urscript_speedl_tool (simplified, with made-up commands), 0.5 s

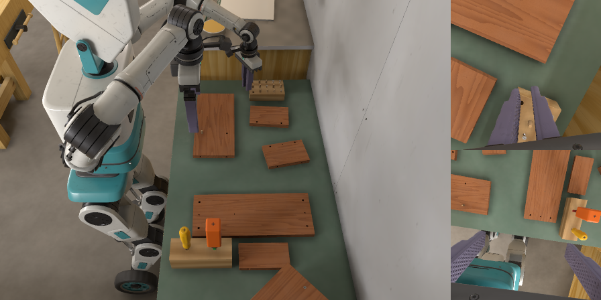R -88 723 715, 0 100 0, 1 0 -100, 128. L 81 1102 1224, 0 100 -1, -51 1 86, 18. Base. Camera 1180, -1 78 62, 100 1 0

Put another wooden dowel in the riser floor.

right: speedl(in_tool([0.000, 0.000, 0.000, 0.00, 0.00, 0.00]), a=5)
right: rq_move(0)
left: speedl(in_tool([-0.069, 0.024, -0.002, 0.00, 0.00, 0.00]), a=5)
left: rq_move(219)
set_base([0.000, 0.000, 0.000])
